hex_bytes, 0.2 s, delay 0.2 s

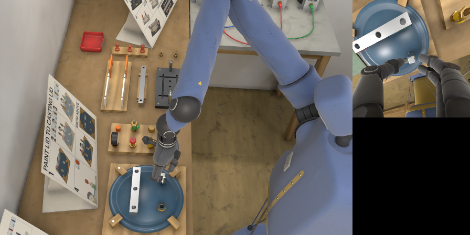R 46 1274 799, -1 100 0, 48 1 88, 34, tips 0 -29 176, 15 28 178, -15 28 178. Base. Camera 1389, 5 77 64, 100 -7 0

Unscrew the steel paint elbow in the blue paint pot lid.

7FC7ED8117FE804C98C67800800800800800800800800800800800800
